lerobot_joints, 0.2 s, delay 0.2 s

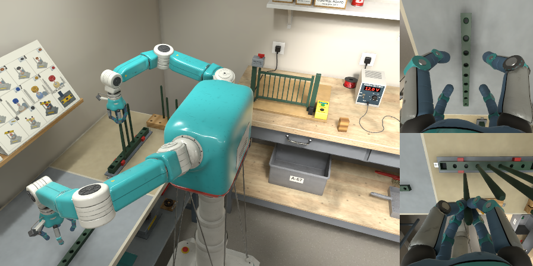R joints 100 31 -80 83 -77 87 27, 466 -39 260, 0 0 -100, -71 -70 0, 5, tips 0 -7 123, 10 0 123, 0 11 124, -9 0 122. L joints 68 95 -84 102 -81 69 66, 395 506 149, -1 0 -100, 69 72 -1, 68, tips 0 41 123, 41 0 123, 0 -41 123, -41 0 123. Torso joints 517. Base. Camera -338 1038 1132, 29 -75 -59, -94 -35 -1
{"right_j1.pos": 99.6, "right_j2.pos": 31.0, "right_j3.pos": -79.5, "right_j4.pos": 83.3, "right_j5.pos": -77.4, "right_j6.pos": 87.2, "right_j7.pos": 27.2, "right_grip.pos": 4, "right_thumb_x.pos": 0.0, "right_thumb_y.pos": -7.3, "right_thumb_z.pos": 123.1, "right_index_x.pos": 10.2, "right_index_y.pos": 0.0, "right_index_z.pos": 123.2, "right_middle_x.pos": 0.0, "right_middle_y.pos": 11.4, "right_middle_z.pos": 123.9, "right_ring_x.pos": -8.7, "right_ring_y.pos": 0.0, "right_ring_z.pos": 122.3, "left_j1.pos": 68.4, "left_j2.pos": 94.6, "left_j3.pos": -84.3, "left_j4.pos": 101.9, "left_j5.pos": -81.2, "left_j6.pos": 69.1, "left_j7.pos": 66.4, "left_grip.pos": 54, "left_thumb_x.pos": 0.0, "left_thumb_y.pos": 40.6, "left_thumb_z.pos": 123.5, "left_index_x.pos": 40.5, "left_index_y.pos": 0.0, "left_index_z.pos": 122.8, "left_middle_x.pos": 0.0, "left_middle_y.pos": -40.7, "left_middle_z.pos": 122.8, "left_ring_x.pos": -40.5, "left_ring_y.pos": 0.0, "left_ring_z.pos": 122.8, "t1.pos": 516.7, "forward.pos": 0.0, "left.pos": 0.0, "turn_left.pos": 0.0}

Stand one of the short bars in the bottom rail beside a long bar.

{"right_j1.pos": 99.4, "right_j2.pos": 30.6, "right_j3.pos": -79.7, "right_j4.pos": 82.3, "right_j5.pos": -77.6, "right_j6.pos": 87.0, "right_j7.pos": 26.5, "right_grip.pos": 0, "right_thumb_x.pos": 0.0, "right_thumb_y.pos": 10.3, "right_thumb_z.pos": 111.9, "right_index_x.pos": -15.7, "right_index_y.pos": 0.5, "right_index_z.pos": 104.8, "right_middle_x.pos": 0.0, "right_middle_y.pos": -15.9, "right_middle_z.pos": 104.5, "right_ring_x.pos": 13.5, "right_ring_y.pos": 0.0, "right_ring_z.pos": 106.2, "left_j1.pos": 68.4, "left_j2.pos": 94.6, "left_j3.pos": -84.3, "left_j4.pos": 101.9, "left_j5.pos": -81.2, "left_j6.pos": 69.1, "left_j7.pos": 66.4, "left_grip.pos": 54, "left_thumb_x.pos": 0.0, "left_thumb_y.pos": 40.7, "left_thumb_z.pos": 122.9, "left_index_x.pos": 40.9, "left_index_y.pos": 0.0, "left_index_z.pos": 122.9, "left_middle_x.pos": 0.0, "left_middle_y.pos": -41.0, "left_middle_z.pos": 122.9, "left_ring_x.pos": -40.9, "left_ring_y.pos": 0.0, "left_ring_z.pos": 122.9, "t1.pos": 516.7, "forward.pos": 0.1, "left.pos": 0.0, "turn_left.pos": 0.0}
